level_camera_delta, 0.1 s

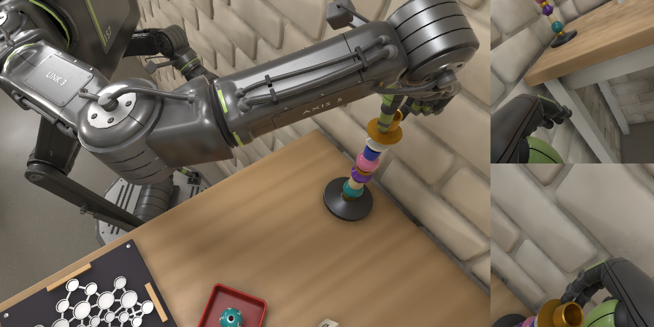R 225 388 352, -2 100 -1, 69 2 72, 22, tips 14 28 124, 24 65 125, 6 65 125, -10 40 62, -21 39 56. L -80 690 617, 13 95 -30, -82 27 50, 96, tips 15 12 123, 21 -106 124, 4 -106 125, -13 -107 122, -28 -104 102. Base. Camera 1553, 1 83 56, 100 -1 0

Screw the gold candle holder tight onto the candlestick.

R500503501498547499485t503516496i498492498m500493498r500500497l501500499 L500500500 B500500500
